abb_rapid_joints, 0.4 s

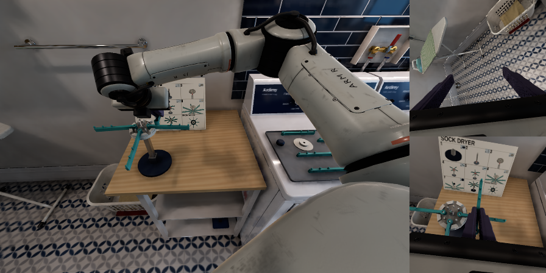R joints 109 19 -103 95 -115 92 104, 598 -134 202, 60 -34 -72, -49 -87 0, 8. L joints -17 54 60 129 -118 98 -50, 381 538 211, 68 20 -71, -51 -56 -65, 128. Torso joints 403. Base. Camera 141 -44 483, 64 -39 -67, -52 -85 0
T_ROB_R: MoveAbsJ [109.0,19.2,-103.2,94.8,-115.1,92.1,103.9], vmax, fine, tool0;
T_ROB_R: g_MoveTo 7.6;
T_ROB_L: MoveAbsJ [-17.1,53.9,60.2,129.3,-118.1,97.5,-49.6], vmax, fine, tool0;
T_ROB_L: g_MoveTo 128.0;
Set_torso [402.9];
Set_base [0.0,0.0,0.0];

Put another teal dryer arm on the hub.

T_ROB_R: MoveAbsJ [104.9,9.0,-104.4,72.3,-118.8,84.9,94.5], vmax, fine, tool0;
T_ROB_R: g_MoveTo 0.0;
T_ROB_L: MoveAbsJ [-17.2,53.7,60.2,129.4,-118.1,97.5,-49.6], vmax, fine, tool0;
Set_base [0.0,-0.1,0.0];
